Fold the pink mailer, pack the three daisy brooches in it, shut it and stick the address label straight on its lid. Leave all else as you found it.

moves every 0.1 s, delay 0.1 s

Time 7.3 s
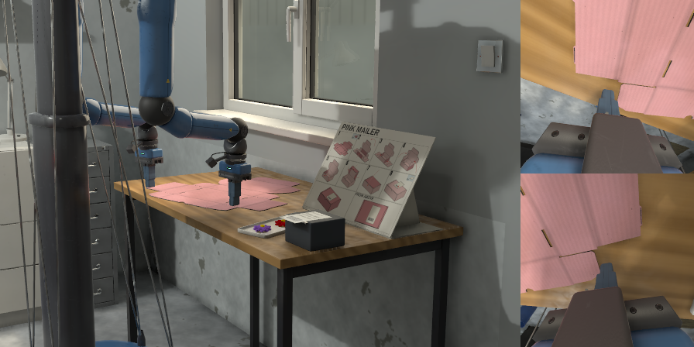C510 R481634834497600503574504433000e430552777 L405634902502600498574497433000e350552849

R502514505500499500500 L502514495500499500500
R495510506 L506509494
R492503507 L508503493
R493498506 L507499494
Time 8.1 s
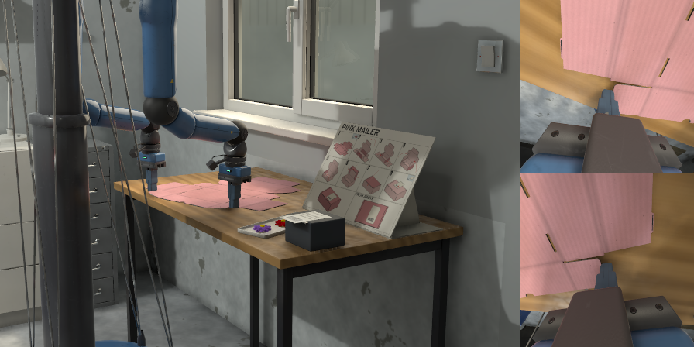C510 R479634837497600502575504434000e431552777 L408634899503600498575496434000e349552849

R493485505503500503500 L506485494497500497500
R491484507503500503500 L509483492496500496500
R490485507503500504500 L509484492496500496500
R499492500501500502500 L500492500499500499500
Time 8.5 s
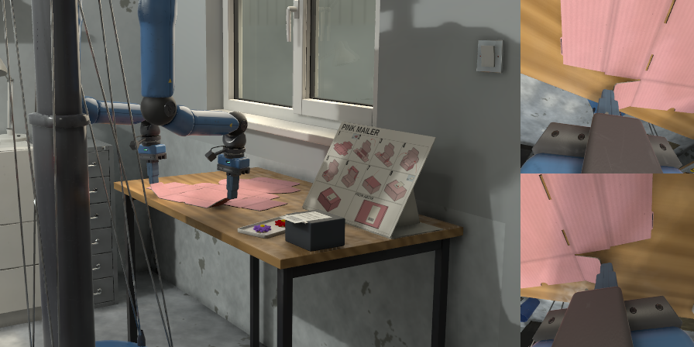C510 R477628839495600505575508434000e430552776 L410628897506600495575492434000e348552848

R510502490499500499500 L489502509501500502500
R515512487498500498500 L486512513502500503500
R512519489497500497500 L488519511503500503500
R505520495 L494519505
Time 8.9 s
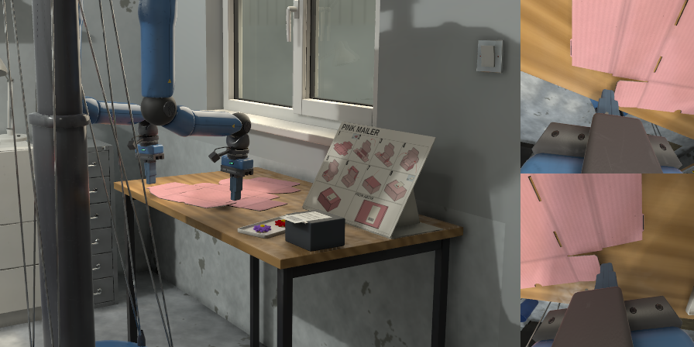C510 R481631835496600504575506434000e430552777 L406631901503600497575495434000e349552848

R499516500 L501516499500500500500
R493509506503500503500 L507509494498500497500
R489501511505500506500 L511501490495500494500
R489491510507500507500 L511491490493500492500
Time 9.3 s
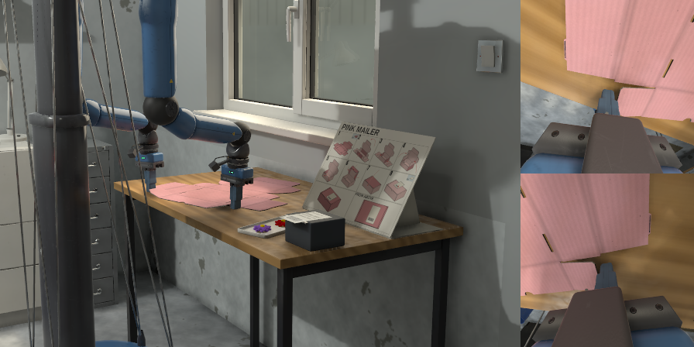C510 R479636837493600506575510434000e432552778 L408636899507600494575491434000e350552849

R490483508508500508500 L510483492493500492500
R488481510508500509500 L512481489492500491500
R485483512507500509500 L515483487492500491500
R483487514506500507500 L516487485494500493500
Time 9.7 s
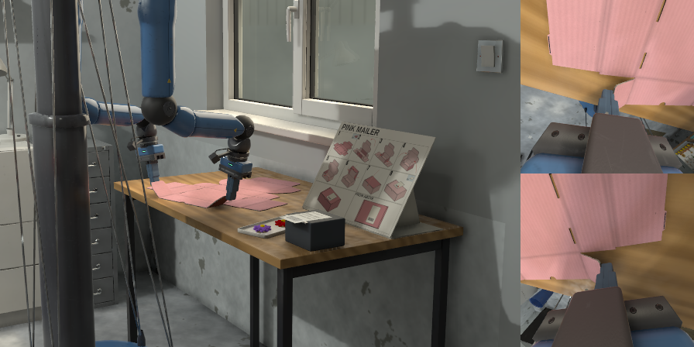C510 R476629840483597516573523436000e431552777 L411629896518597485573477436000e349552848

R483489515504500505500 L517489485496500496500
R482491516 L518491484
R480495517 L519495483
R479501518 L520501482
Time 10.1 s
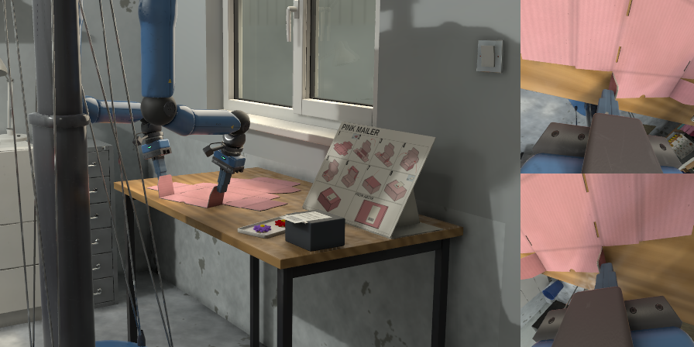C510 R467625848477595520572530437000e430552776 L420625888522595480572470437000e348552848

R479507518 L520508482
R481513517 L519513483
R483517515 L517517485499500499500
R487517512 L514517488
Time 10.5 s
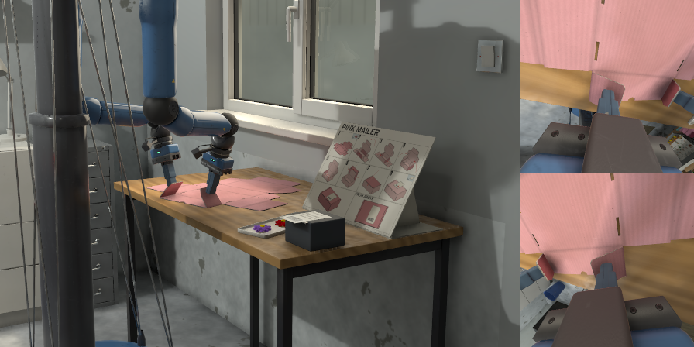C510 R458630855477595520572530437000e432552778 L429630881522595480572470437000e350552852

R490515509 L510515491
R493513506 L506513495
R496511503 L503511497
R499506501501500500500 L501507499
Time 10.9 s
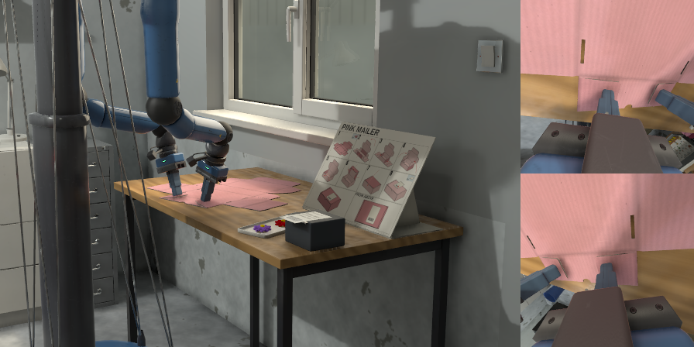C510 R455635858477595520572530437000e434552780 L432635878523595480572470437000e353552853

R499503501 L501504499
R499492501 L501494499500500501500
R500478501499500500500 L501480499501500501500
R505465502498500498500 L502465505502500502500
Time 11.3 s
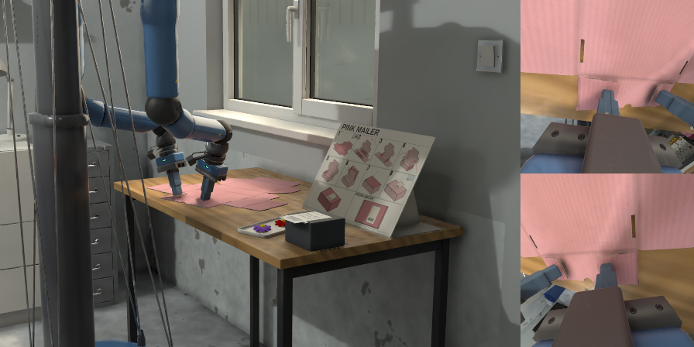C510 R455631859478595520572530437000e433552778 L432631878522596481572471437000e351552853

R513460502496500496500 L501459513503500504500
R529469504494500494500 L501468530505500506500
R546481508493500492500 L503481546507500508500
R554489511492500492500 L505489555507500509500
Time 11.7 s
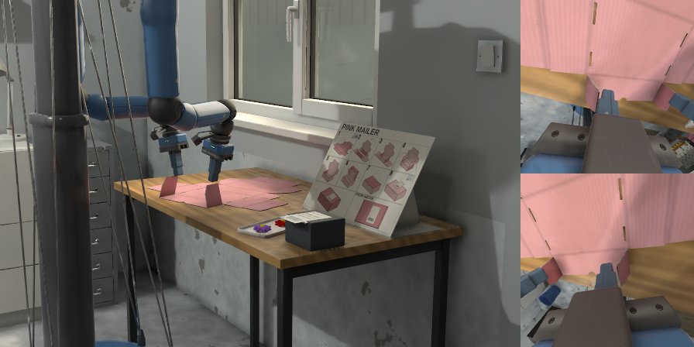C510 R464618860485598514574521436000e434552781 L432618887516598487573479435000e354552854

R556493512493500492500 L505493557507500508500
R554499512495500491500 L505499556508500506500
R552506512498500491500 L505505554509500503500
R549514513503501492500 L507513551508499499500
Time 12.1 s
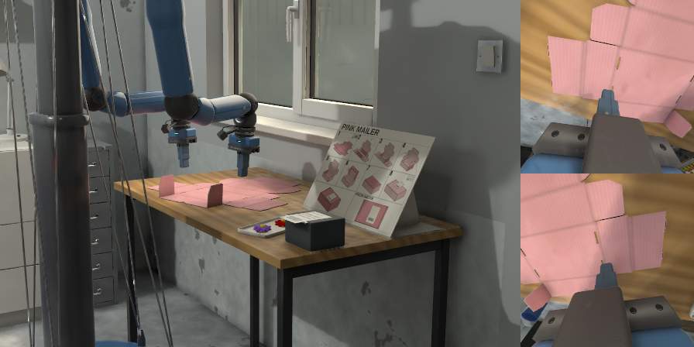C510 R488617866497600506575506434000e443551795 L435617912506600498575494434000e367551863

R547520515506501493500 L508520549508499496500
R545523515506500493500 L510523547508500494500
R543523515506500494500 L510523544507500494500
R535519513506500495500 L508519537506500495500
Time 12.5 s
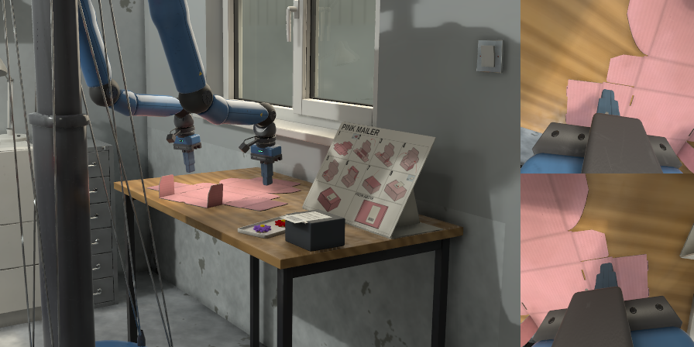C510 R508626872506599513575504434000e453547804 L439626932512599508575496434000e375549873

R526514510505500496500 L505514528505500496500
R514507504 L502507515
hold
hold
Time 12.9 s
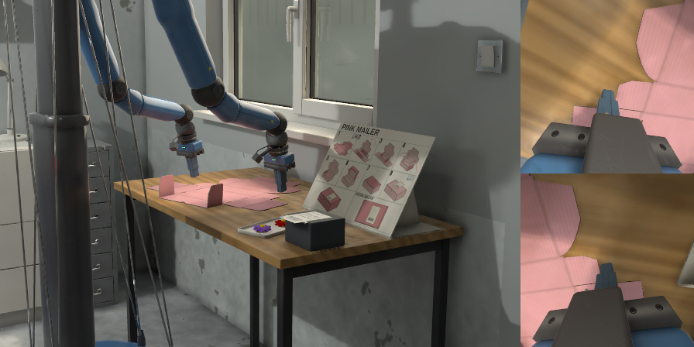C510 R518631876510598518575504434000e461543810 L441631943516598513575497434000e379546880

hold
hold
hold
R500501501 L501501501
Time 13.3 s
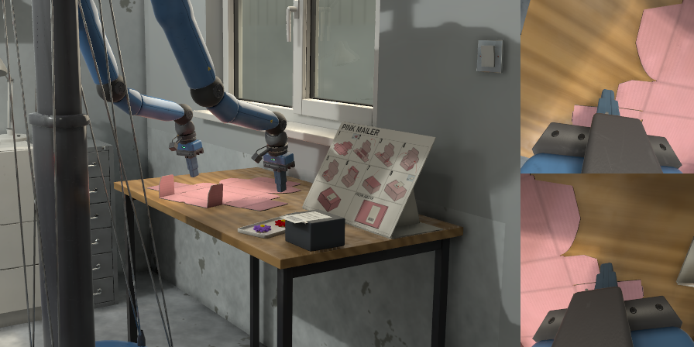C510 R518631875511598518575504434000e461543810 L441631942516598514575497434000e379546880

R500500501
hold
hold
hold
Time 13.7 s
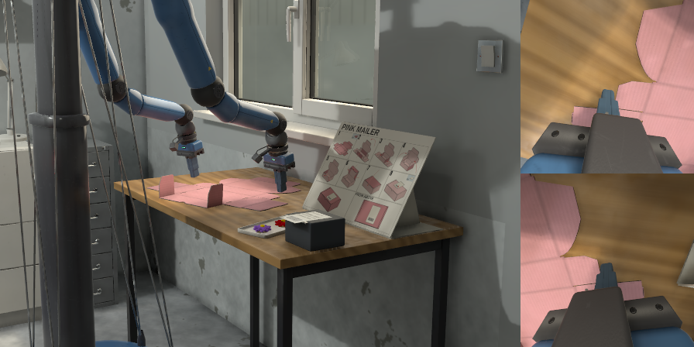C510 R518631876511598518575504434000e461543810 L441631943516598514575497434000e380546880

R500506500 L501506500
R500513500 L502512500
R499515501500501499500 L502514500
R497513502 L503512499
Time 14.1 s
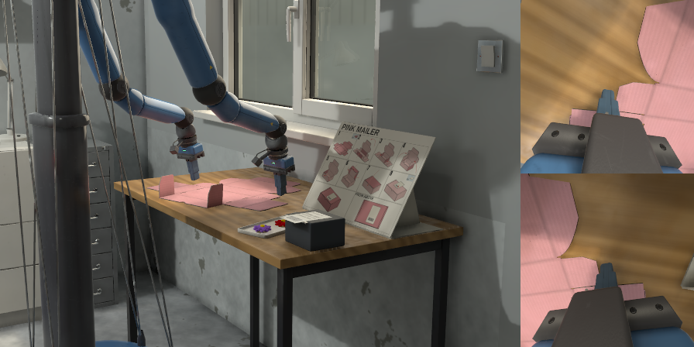C510 R518634876511598518575504434000e463542812 L441634942516598514575497434000e381545881

R494508505500500500500 L506508495
R492502507 L508502492
R493498505 L506499494
R497494503 L503495498
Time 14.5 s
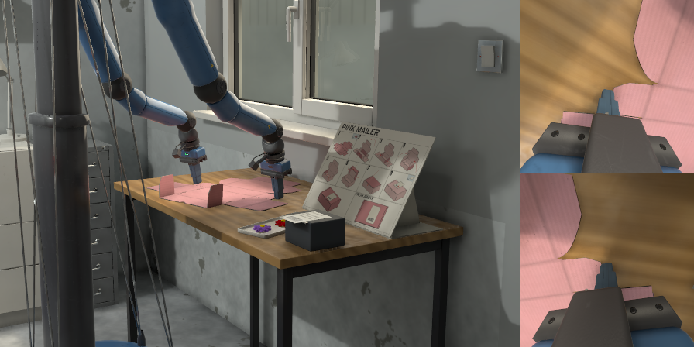C510 R515637877512598518575503434000e463541814 L443637940516598514575498434000e383544882

R497491503501500501500 L504491498499500499500
R496489503502500502500 L504489497498500498500
R495487504503500503500 L504487496498500497500
R494485505 L505485494497500497500
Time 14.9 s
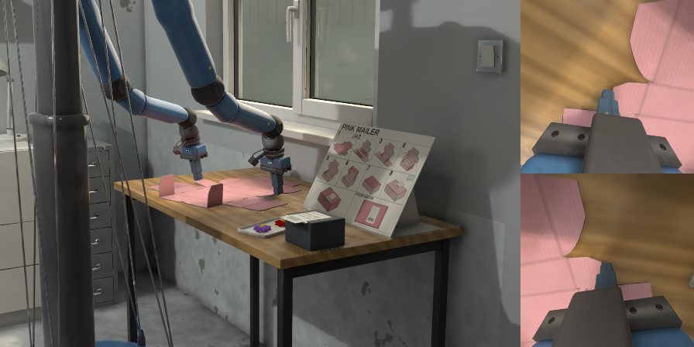C510 R515632878510598519575505434000e461542812 L444632940517598513575496434000e381545880

R491483507503500503500 L508483492497500497500
R491484508503500504500 L509484492497500496500
R500492500501500502500 L500492500499500498500
R511502490499500499500 L489502509501500501500
